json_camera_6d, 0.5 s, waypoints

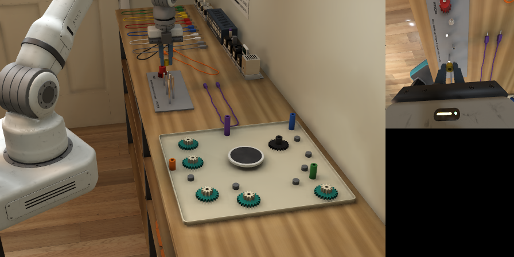R -89 -227 1833, 1 87 49, 99 -9 14, 17. Base. Camera 837, -1 -87 -49
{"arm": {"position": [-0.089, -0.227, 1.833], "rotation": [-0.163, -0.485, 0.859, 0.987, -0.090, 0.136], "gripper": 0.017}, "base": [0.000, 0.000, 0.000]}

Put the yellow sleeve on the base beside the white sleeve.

{"arm": {"position": [-0.100, -0.218, 1.916], "rotation": [-0.163, -0.490, 0.856, 0.986, -0.091, 0.136], "gripper": 0.009}, "base": [0.000, 0.000, 0.000]}
